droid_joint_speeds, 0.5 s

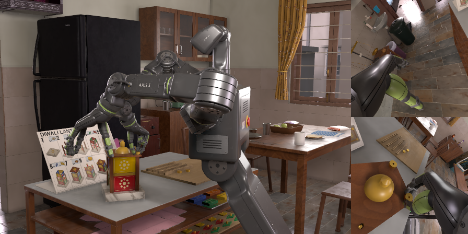R joints 124 7 -140 98 121 -85 172, 420 -160 208, 1 0 -100, -33 -95 0, 15, tips 15 33 123, 23 61 124, 7 65 125, -11 43 56, -22 42 51. L joints 57 119 -46 135 96 -55 26, 314 399 325, 0 0 -100, -100 0 0, 96, tips 15 12 123, 21 -106 124, 4 -106 125, -13 -107 122, -28 -104 102. Torso joints 448. Base. Camera -273 1419 574, 31 -94 -12, -95 -31 1

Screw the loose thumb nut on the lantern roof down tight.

[0.00, 0.01, 0.00, 0.00, 0.00, 0.00, 0.00, 0.98, -0.011, -0.049, 0.020, 0.003, 0.019, 0.007, 0.003, 0.032, 0.013, 0.000, 0.000, 0.000, 0.000, 0.000, 0.000, 0.00, 0.00, 0.00, 0.00, 0.00, 0.00, 0.00, 0.00, 0.000, 0.000, 0.000, 0.000, 0.000, 0.000, 0.000, 0.000, 0.000, 0.000, 0.000, 0.000, 0.000, 0.000, 0.000, 0.000, 0.000, 0.000, 0.000]
